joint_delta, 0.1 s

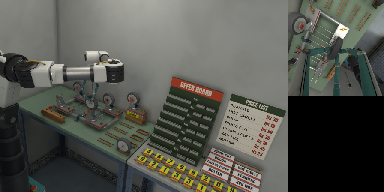R joints 103 57 -106 111 -87 81 52, 456 -216 208, 3 0 -100, -100 0 -3, 21, tips 0 -24 199, 9 10 197, -9 10 197. Torso joints 419. Base. Camera -636 -1120 981, 81 39 -45, 49 -86 13

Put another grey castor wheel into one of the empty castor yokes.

R489501497501489489507485t500515496i493491496m505491497 B500500500
